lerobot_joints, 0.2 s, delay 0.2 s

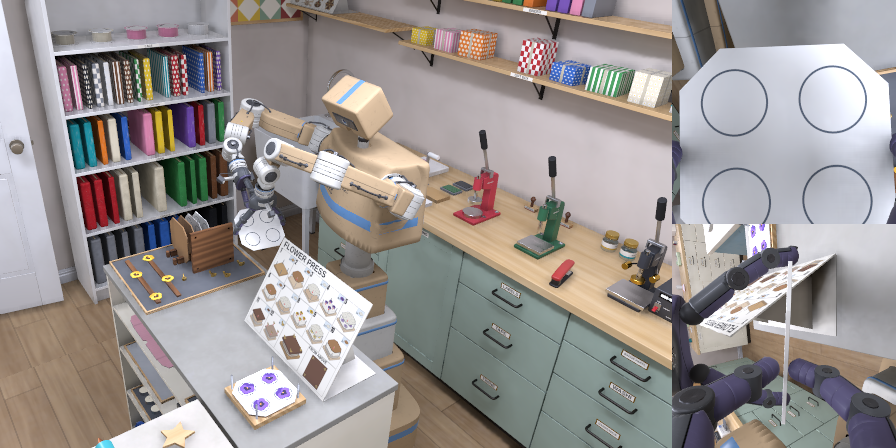R joints 112 44 -106 109 -27 29 -94, 392 -62 1148, 0 82 -57, 0 -57 -82, 6, tips 0 -12 146, 0 11 146. L joints 120 2 -102 84 -66 31 -1, 392 -1 1104, 0 -26 -97, 100 0 0, 126, tips 0 82 141, 0 -81 143. Torso joints 547. Base. Camera 997 1561 2031, -44 -76 -48, -88 47 5
{"right_j1.pos": 111.9, "right_j2.pos": 44.4, "right_j3.pos": -106.2, "right_j4.pos": 109.5, "right_j5.pos": -26.5, "right_j6.pos": 29.5, "right_j7.pos": -93.6, "right_grip.pos": 5, "right_thumb_x.pos": 0.0, "right_thumb_y.pos": -11.5, "right_thumb_z.pos": 145.6, "right_index_x.pos": 0.0, "right_index_y.pos": 10.8, "right_index_z.pos": 146.1, "left_j1.pos": 119.8, "left_j2.pos": 2.2, "left_j3.pos": -101.5, "left_j4.pos": 83.6, "left_j5.pos": -66.0, "left_j6.pos": 31.3, "left_j7.pos": -1.0, "left_grip.pos": 100, "left_thumb_x.pos": 0.0, "left_thumb_y.pos": 82.3, "left_thumb_z.pos": 141.4, "left_index_x.pos": 0.0, "left_index_y.pos": -80.9, "left_index_z.pos": 142.9, "t1.pos": 546.9, "forward.pos": 0.0, "left.pos": 0.0, "turn_left.pos": 0.0}

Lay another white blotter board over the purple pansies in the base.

{"right_j1.pos": 112.1, "right_j2.pos": 44.9, "right_j3.pos": -106.2, "right_j4.pos": 109.4, "right_j5.pos": -26.8, "right_j6.pos": 30.0, "right_j7.pos": -93.8, "right_grip.pos": 9, "right_thumb_x.pos": 0.0, "right_thumb_y.pos": -13.8, "right_thumb_z.pos": 145.7, "right_index_x.pos": 0.0, "right_index_y.pos": 13.2, "right_index_z.pos": 146.1, "left_j1.pos": 119.8, "left_j2.pos": 2.2, "left_j3.pos": -101.5, "left_j4.pos": 83.6, "left_j5.pos": -66.0, "left_j6.pos": 31.3, "left_j7.pos": -1.0, "left_grip.pos": 100, "left_thumb_x.pos": 0.0, "left_thumb_y.pos": 77.0, "left_thumb_z.pos": 143.6, "left_index_x.pos": 0.0, "left_index_y.pos": -72.1, "left_index_z.pos": 146.8, "t1.pos": 546.9, "forward.pos": 0.0, "left.pos": 0.0, "turn_left.pos": 0.0}
